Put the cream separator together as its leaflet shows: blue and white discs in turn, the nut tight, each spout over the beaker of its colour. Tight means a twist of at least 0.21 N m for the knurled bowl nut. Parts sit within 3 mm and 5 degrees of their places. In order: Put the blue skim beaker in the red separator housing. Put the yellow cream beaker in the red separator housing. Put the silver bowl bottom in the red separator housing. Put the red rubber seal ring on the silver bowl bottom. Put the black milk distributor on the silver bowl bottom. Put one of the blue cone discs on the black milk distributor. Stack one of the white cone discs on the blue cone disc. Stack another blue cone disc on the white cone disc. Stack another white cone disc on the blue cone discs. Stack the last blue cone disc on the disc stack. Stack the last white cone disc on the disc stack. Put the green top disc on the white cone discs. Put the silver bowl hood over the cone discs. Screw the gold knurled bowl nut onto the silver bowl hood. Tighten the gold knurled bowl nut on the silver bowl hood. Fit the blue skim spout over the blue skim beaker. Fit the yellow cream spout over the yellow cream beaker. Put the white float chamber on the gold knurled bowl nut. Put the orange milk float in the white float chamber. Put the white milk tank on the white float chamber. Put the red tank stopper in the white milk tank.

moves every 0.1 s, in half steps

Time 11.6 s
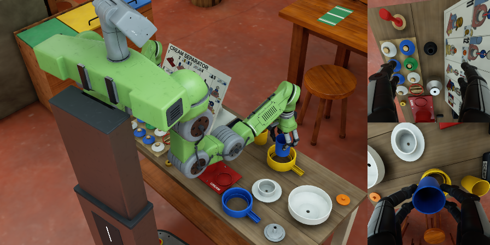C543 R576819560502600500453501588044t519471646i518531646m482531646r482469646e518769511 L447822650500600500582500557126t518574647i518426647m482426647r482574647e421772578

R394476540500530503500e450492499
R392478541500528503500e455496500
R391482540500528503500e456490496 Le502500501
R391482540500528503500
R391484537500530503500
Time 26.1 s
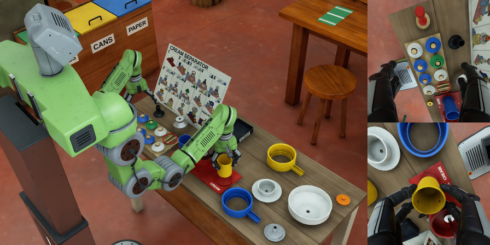C543 R518833545499600500404499473043t519470646i518530646m482530646r482470646e464782492 L426822633500600500591500542126t518574647i518426647m482426647r482574647e388772567

R494540492501464498500
R497518495501484498500
R498506496
hold
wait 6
R497498500
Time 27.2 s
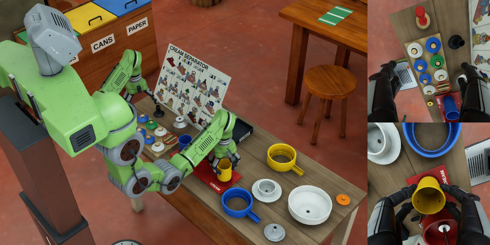C543 R518837544500600500407500463043t519470646i518530646m482530646r482470646e463785491 L426822633500600500591500542126t518574647i518426647m482426647r482574647e388772567

hold
hold
hold
R498512499
R497524497
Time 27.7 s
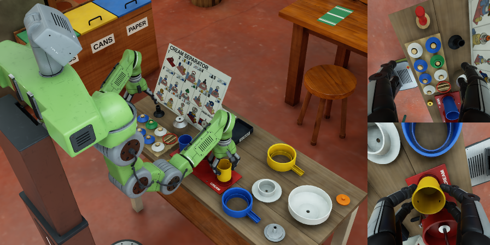C543 R517837545500600500407500463043t519470646i518530646m482530646r482470646e463785491 L426822633500600500591500542126t518574647i518426647m482426647r482574647e388772567

R497526497
R498518499
hold
hold
hold
R500500497t500505499i500492499m500492499r500509499
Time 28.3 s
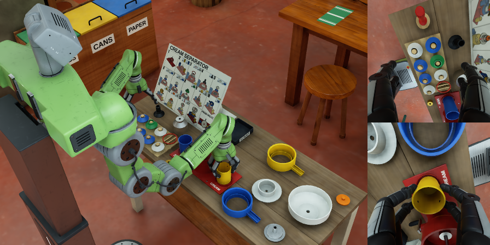C543 R517842545500600500407500463043t519470646i518530646m482530646r482470646e463786490 L426822633500600500591500542126t518574647i518426647m482426647r482574647e388772567

R500502497t500501500i500499500m500499500r500501500
Rt500499500i500501500m500501500r500499500
Rt500498500i500501500m500501500r500499500
Rt500498500i500502500m500502500r500498500
R498494499t500497500i500502500m500502500r500497500
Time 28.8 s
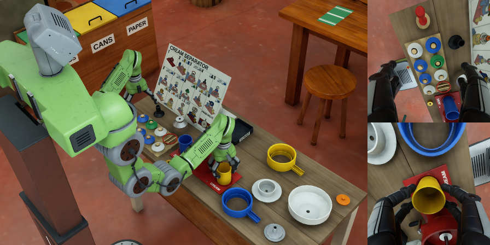C543 R517842544500600500407500463048t519468646i518532646m482532647r482467646e463786490 L426822633500600500591500542126t518574647i518426647m482426647r482574647e388772567

R498476499t500491500i500509500m500509500r500491500
R500458497t499492500r500492500
R507452485
R520456467499502502500r500498500
R538462441499504502500
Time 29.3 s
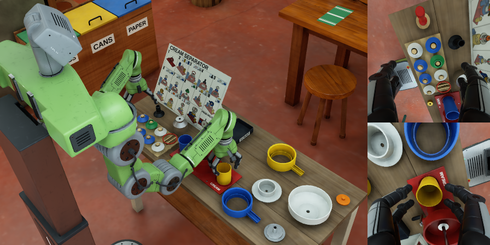C543 R519833542500600500407500463065t518460646i518541646m482541647r482459646e463784490 L426822633500600500591500542126t518574647i518426647m482426647r482574647e388772567

R552468418500506500500
R561480405500508500500
R564486402500508500500
R565492401499508502500
R565496401498508499500e532504475 Le502498501
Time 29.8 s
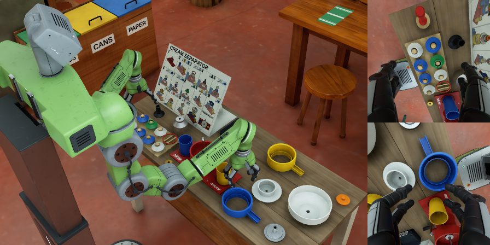C543 R534828519499600501405499469065t518459646i518541646m482541647r482459647e469783483 L426822632500600500591500542126t518574647i518426647m482426647r482574647e388772567

R564502402498508499500
R563506401498508499500
R564510402498508499500
R561518405498508499500
R558528412498506499500
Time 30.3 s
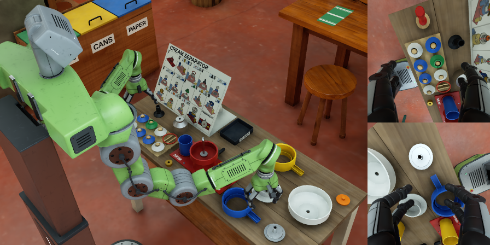C543 R551831494499600500403499476065t518459646i518541646m482541647r482459647e478782476 L426822633500600500591500542126t518574647i518426647m482426647r482574647e388772567

R549536426500506497500
R531538450
R515534473
R504522490
hold
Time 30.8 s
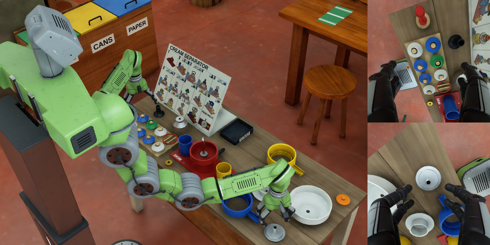C543 R559839482499600501402499479065t518459646i518541646m482541647r482459647e483783472 L426822632500600500591500542126t518574647i518426647m482426647r482574647e388772567

hold
hold
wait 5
R497498500
hold
R499498502
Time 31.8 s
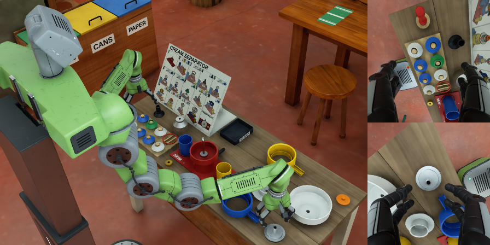C543 R559839482500600500402500479065t518459646i518541646m482541647r482459647e483783472 L426822632500600500591500542126t518574647i518426647m482426647r482574647e388772567

hold
hold
R497504500t500503500i500497500m500497500r500503500
R497508500500502500500t500509500i500492500m500492500r500508500
R497510500t500512500i500488500m500488500r500512500
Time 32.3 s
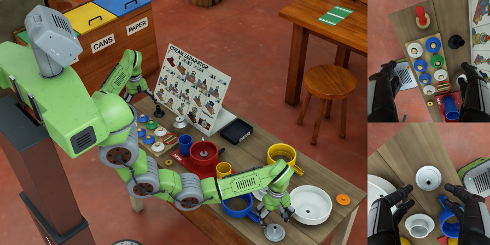C543 R559840483500600500402500479059t518463646i518538646m482538647r482462647e483783472 L426822632500600500591500542126t518574647i518426647m482426647r482574647e388772567

R498510499t500512500i500488500m500488500r500512500
R498512499t500512500i500488500m500488500r500512500
R498512499t500501500i500498500m500498500r500502500
R497512500t500509497i500486496m500486496r500514496
R497512500t500502500i500498500m500498500r500502500
